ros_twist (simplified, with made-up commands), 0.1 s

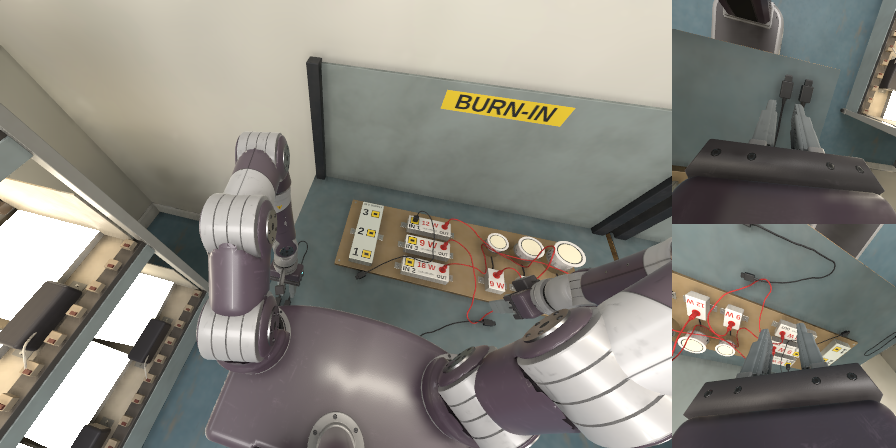R 288 -325 262, 17 13 -98, -58 82 1, 36. L 240 239 60, -29 0 -96, -3 100 1, 24. Base. Camera 10 18 896, 52 14 -84, 25 -97 0

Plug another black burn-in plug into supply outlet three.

right_twist: {linear: {x: 0.000, y: 0.000, z: 0.000}, angular: {x: 0.00, y: 0.00, z: 0.00}}
right_gripper: {position: 0.036}
left_twist: {linear: {x: -0.002, y: 0.000, z: -0.009}, angular: {x: 0.06, y: -0.45, z: 0.11}}
left_gripper: {position: 0.024}
cmd_vel: {linear: {x: 0.000, y: 0.000}, angular: {z: 0.00}}
